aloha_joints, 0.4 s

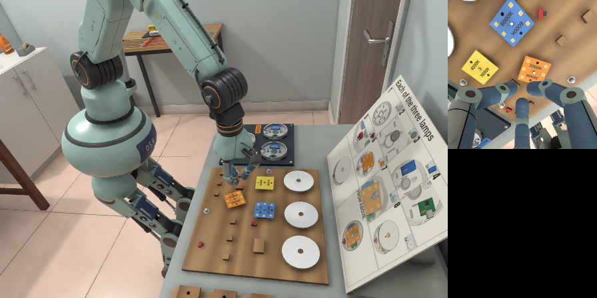R joints 28 33 97 6 43 132, 443 -246 90, 0 1 -100, -96 -26 0, 15, tips 0 -16 145, 13 7 145, -14 8 145. Torso joints 264. Base. Camera 596 -784 617, -25 75 -61, 97 20 -14
[0.493, 0.574, 1.691, 0.112, 0.757, 2.303, 0.10, 0.000, -0.016, 0.145, 0.013, 0.007, 0.145, -0.014, 0.008, 0.145, 0.264, 0.000, 0.000, 0.000]

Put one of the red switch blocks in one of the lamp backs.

[0.698, 0.635, 1.620, 0.126, 0.785, 2.257, 0.08, 0.000, -0.016, 0.146, 0.014, 0.008, 0.146, -0.014, 0.009, 0.146, 0.264, 0.000, 0.000, 0.000]
